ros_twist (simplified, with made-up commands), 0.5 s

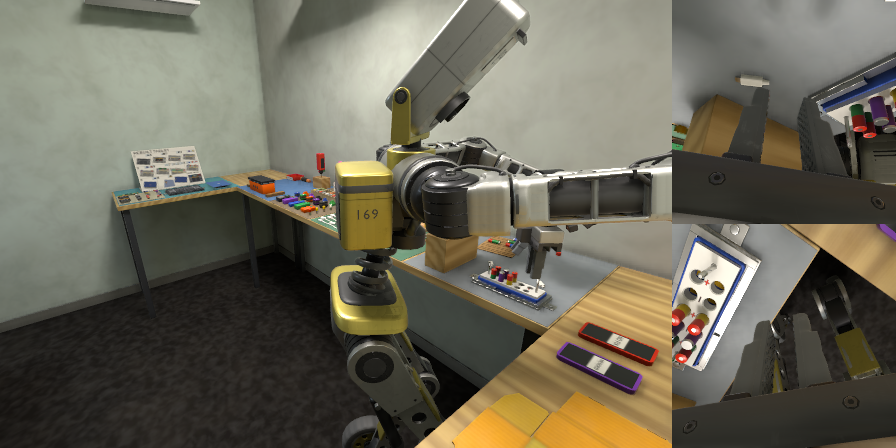R 330 -50 120, 1 0 -100, -21 -98 0, 16. L 423 167 76, -45 14 -88, -41 -91 7, 24. Base. Camera -160 -718 498, 4 94 -33, 100 -6 -4

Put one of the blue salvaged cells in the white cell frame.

right_twist: {linear: {x: 0.000, y: 0.000, z: 0.000}, angular: {x: 0.00, y: 0.00, z: 0.00}}
right_gripper: {position: 0.016}
left_twist: {linear: {x: 0.085, y: 0.176, z: -0.022}, angular: {x: -0.26, y: -0.45, z: -0.42}}
left_gripper: {position: 0.024}
cmd_vel: {linear: {x: 0.000, y: 0.000}, angular: {z: 0.000}}
